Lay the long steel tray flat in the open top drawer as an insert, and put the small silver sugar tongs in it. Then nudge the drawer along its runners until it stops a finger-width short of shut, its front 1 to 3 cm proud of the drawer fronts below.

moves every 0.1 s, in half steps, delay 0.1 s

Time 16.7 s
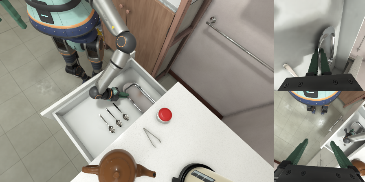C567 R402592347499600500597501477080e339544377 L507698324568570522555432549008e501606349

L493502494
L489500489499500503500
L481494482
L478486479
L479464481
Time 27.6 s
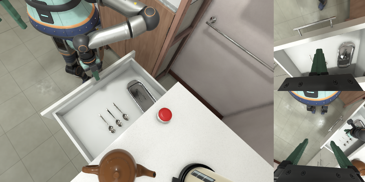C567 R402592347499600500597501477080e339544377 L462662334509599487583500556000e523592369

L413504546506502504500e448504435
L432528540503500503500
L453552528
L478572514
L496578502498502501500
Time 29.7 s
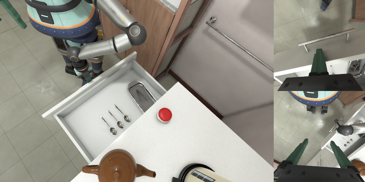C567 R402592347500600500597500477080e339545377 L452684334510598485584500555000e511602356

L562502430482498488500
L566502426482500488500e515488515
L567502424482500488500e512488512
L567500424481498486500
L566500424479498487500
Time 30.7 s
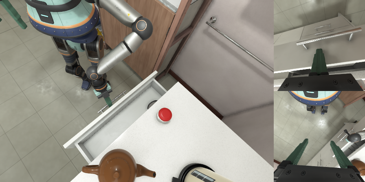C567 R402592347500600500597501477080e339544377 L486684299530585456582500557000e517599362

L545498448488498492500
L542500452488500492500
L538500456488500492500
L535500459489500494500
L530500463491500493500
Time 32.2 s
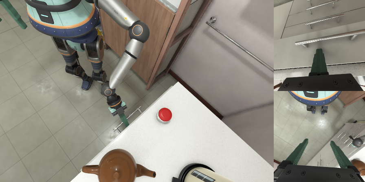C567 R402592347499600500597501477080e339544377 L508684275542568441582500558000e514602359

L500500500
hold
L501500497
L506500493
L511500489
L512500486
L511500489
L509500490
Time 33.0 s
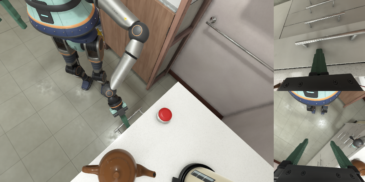C567 R402592347499600500597501477080e339544377 L510684273542568441582500558000e514602359

L511500489
L512500486
L511500489
L509500490
L508500492
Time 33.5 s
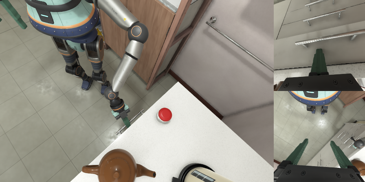C567 R402592347499600500597501477080e339544377 L512684270542568441582500558000e513602358

hold
hold
hold
L488492512
L476480525
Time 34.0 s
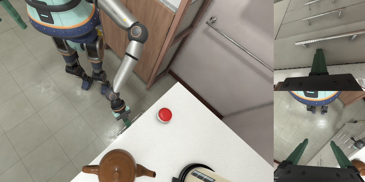C567 R402592347499600500597501477080e339544377 L513684269542568441582500558000e513602358

L465472541
L458466548
L454464550
L456464549500500500540
L456462549500500500540
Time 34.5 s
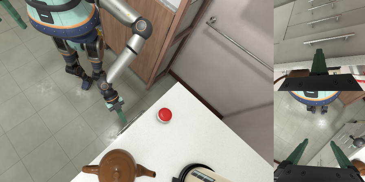C567 R402592347499600500597501477080e339544377 L503676280542568440582500558000e517599362

L454460550500498500540
L454456550500498500540
L458450548500500500540
L466458538
L478472525
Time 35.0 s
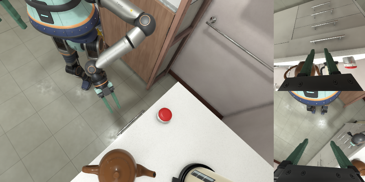C567 R402593347499600501597501477080e339544377 L491664293542568440582500558038e520596365

L489486511
hold
L500500500
hold
hold
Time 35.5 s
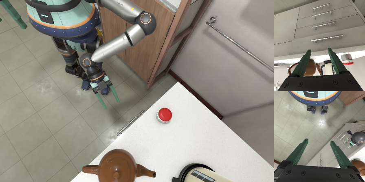C567 R402592347499600500597501477080e339544377 L488660297542568440582500558060e520595366

hold
hold
hold
hold
hold
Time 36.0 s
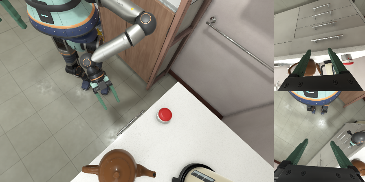C567 R402592347499600500597501477080e339544377 L488660296542568440582500558060e520595366

hold
hold
hold
hold
hold
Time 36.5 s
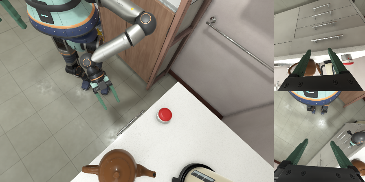C567 R402592347499600500597501477080e339544377 L488660296542568440582500558060e520595366

hold
hold
hold
hold
hold
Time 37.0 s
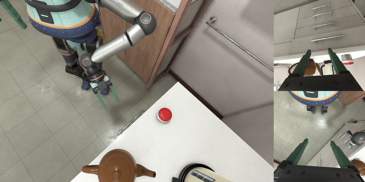C567 R402592347499600500597501477080e339544377 L488660296542568440582500558060e520595366

done
